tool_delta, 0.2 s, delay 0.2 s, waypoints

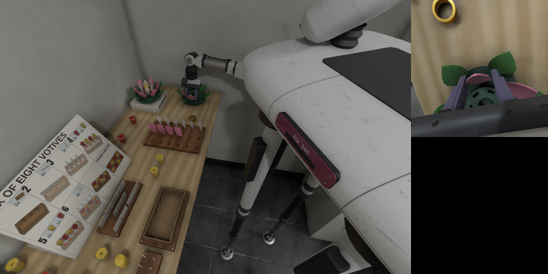R -89 713 977, -6 98 -19, -98 -2 20, 42. Base. Camera 768, 0 74 67, 100 0 0

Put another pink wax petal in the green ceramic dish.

R502500490500499500508 B500500500
